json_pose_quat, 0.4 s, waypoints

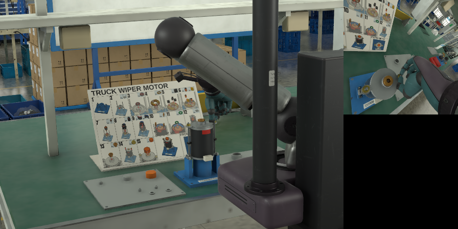R 560 -31 177, 1 -1 -100, 71 -71 2, 0, tips 17 38 106, 18 58 108, 7 43 65, -9 41 58, -21 40 52. Base. Camera -1074 771 662, 90 -36 -24, -38 -93 -3
{"arm": {"position": [0.560, -0.031, 0.177], "rotation": [0.009, 0.924, 0.383, 0.003], "gripper": 0.000, "thumb": [0.017, 0.038, 0.106], "index": [0.018, 0.058, 0.108], "middle": [0.007, 0.043, 0.065], "ring": [-0.009, 0.041, 0.058], "little": [-0.021, 0.040, 0.052]}, "base": [0.000, 0.000, 0.000]}

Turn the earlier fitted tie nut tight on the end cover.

{"arm": {"position": [0.559, -0.031, 0.176], "rotation": [0.009, 0.954, 0.299, 0.002], "thumb": [0.022, 0.062, 0.086], "index": [0.025, 0.031, 0.086], "middle": [0.007, 0.045, 0.062], "ring": [-0.010, 0.044, 0.055], "little": [-0.021, 0.042, 0.051]}}
